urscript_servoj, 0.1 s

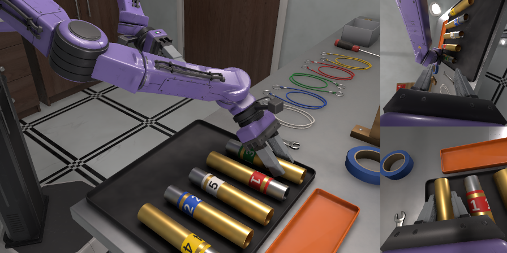R joints 54 47 107 59 9 64 67, 653 -518 31, 45 -53 -72, -76 -65 0, 38. L joints 68 1 80 86 -4 33 -20, 459 -275 166, 43 -82 -37, -26 28 -92, 52. Torso joints 817. Camera 322 -1074 553, 17 81 -56, 98 -21 0
servoj([0.9384, 0.8233, 1.8655, 1.0308, 0.1578, 1.1211, 1.1749]) # right
rq_move(153) # right
servoj([1.1903, 0.0153, 1.3942, 1.5044, -0.0695, 0.5714, -0.3558]) # left
rq_move(114) # left
set_torso([0.817])

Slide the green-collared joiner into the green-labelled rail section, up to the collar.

servoj([0.9359, 0.8213, 1.8646, 1.0271, 0.1548, 1.1170, 1.1794]) # right
rq_move(115) # right
servoj([1.1900, 0.0150, 1.3943, 1.5036, -0.0692, 0.5708, -0.3557]) # left
